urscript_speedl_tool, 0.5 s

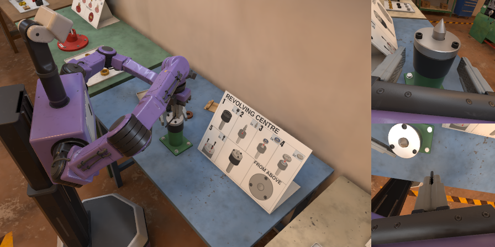R -41 814 861, 0 100 0, 86 0 -51, 4. L -61 952 968, 26 19 -95, -96 0 -26, 94. Base. Camera 1883, -1 71 70, 100 1 0

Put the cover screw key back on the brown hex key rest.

speedl(in_tool([0.000, 0.000, 0.000, 0.00, 0.00, 0.00]), a=5) # right
rq_move(255) # right
speedl(in_tool([0.129, 0.037, 0.012, 0.07, 0.15, 1.37]), a=5) # left
rq_move(1) # left
set_base([0.000, 0.000, 0.000])
